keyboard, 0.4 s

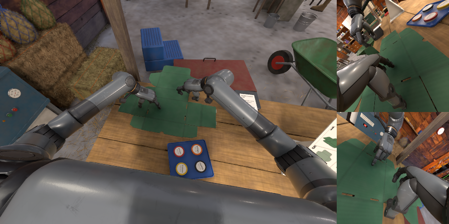R 103 558 438, -6 99 12, -85 -11 51, 32, tips 17 13 109, 27 79 110, 6 44 75, -13 40 67. L -102 620 415, 2 100 0, -100 2 -2, 68, tips 17 13 121, 28 -99 125, 6 -44 75, -13 -40 67. Base. Head 9 59. Camera 635, 0 86 52, 100 0 0

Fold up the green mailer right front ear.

R> d15 f19 s86 k2 q6 x1 L> x15
